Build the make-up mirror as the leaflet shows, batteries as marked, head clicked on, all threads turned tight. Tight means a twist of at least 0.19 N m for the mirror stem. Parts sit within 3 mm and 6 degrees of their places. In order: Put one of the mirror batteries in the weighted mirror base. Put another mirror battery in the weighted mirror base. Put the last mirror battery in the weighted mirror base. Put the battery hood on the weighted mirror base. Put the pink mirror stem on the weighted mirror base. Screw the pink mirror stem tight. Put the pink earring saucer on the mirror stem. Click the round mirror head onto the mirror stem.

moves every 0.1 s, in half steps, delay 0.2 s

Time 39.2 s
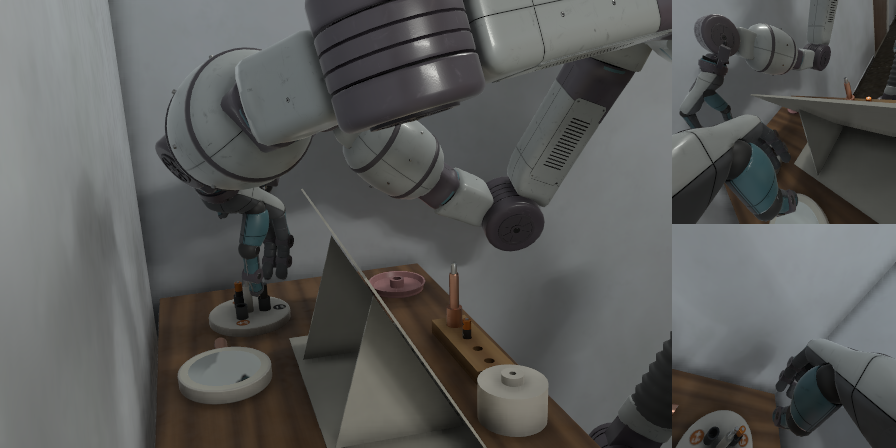C517 R447585566473596510406472519024t521536654i533580654m509580654e575604588 L461596506500600501469500405044t521474653i534410654m509410655e504508390

R576438456519550533500e517522430
R600460440515544528500e531526428
R613490434509530517500e551528439
R615518435501516506500e567528451
R614538438495504495500e577528462
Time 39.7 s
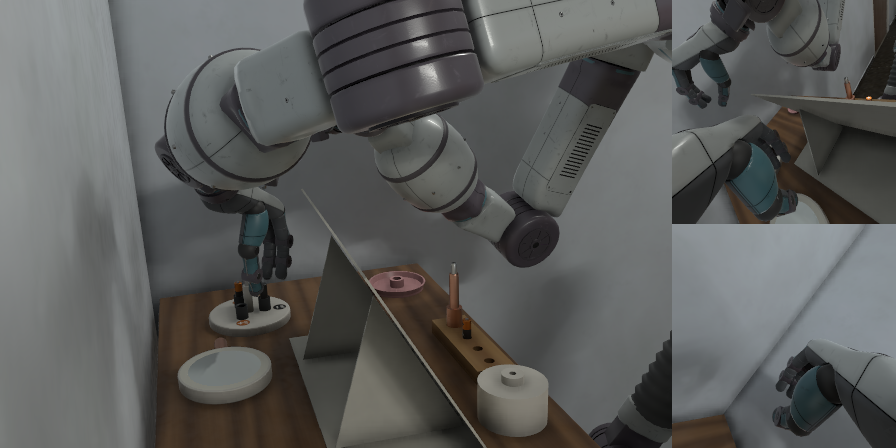C517 R462566559456580541436440548024t521536654i533580654m509580654e578609574 L461596506500600501469500405044t521474653i534410654m509410655e504508391

R610552440492496487500e584526471
R606558441489490481500e589522476 L500500500
R604562441486486478500e594516481
R602568441486480474500e597514489
R600572444486478474500e600510494
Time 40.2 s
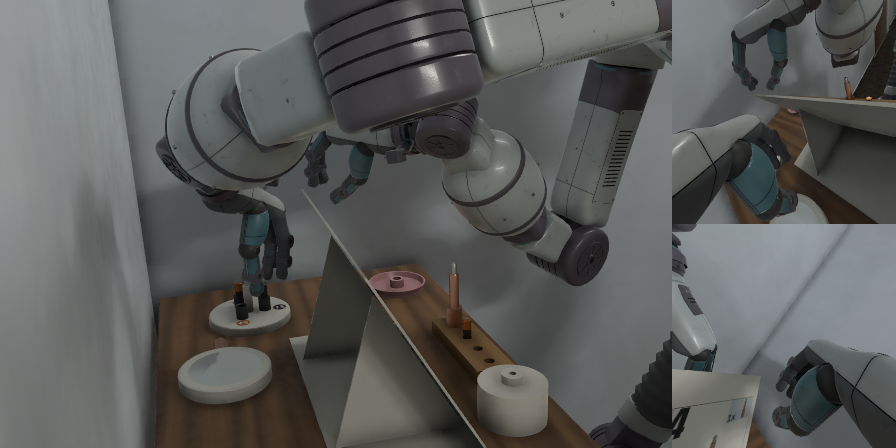C517 R491575542460583538435445552024t521536654i533580654m509580654e599616566 L461596506500600501469500405044t521474653i534410654m509410655e504509390

R597576446483476472500e599506501
R595578447483474468500e598500507
R593580449481472467500e594494516
R589582450481470469500e590492520
R584582452483470468500e581490526
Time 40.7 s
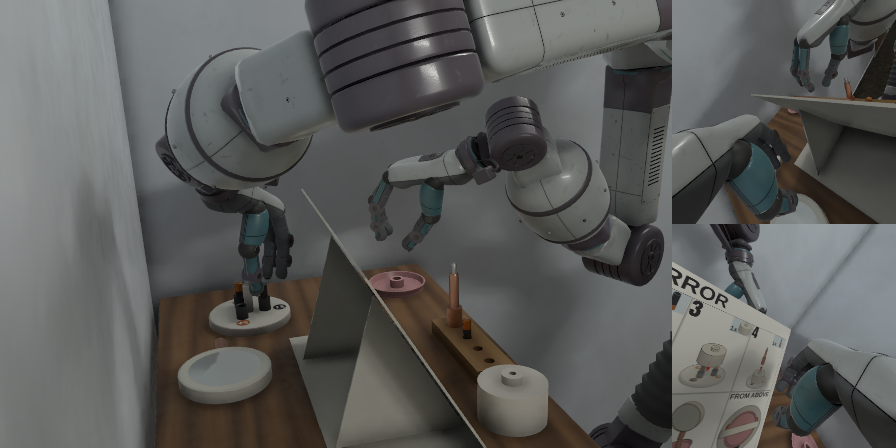C517 R518594527475595520415469543024t521536654i533580654m509580654e625618566 L461596506500600501469500405044t521474653i534410654m509410655e504508390

R574576458483472470500e567488526
R554558469486478478500e548488523
R537546480489486483500e533492517
R517524489494492491500e516496510
Re505498503
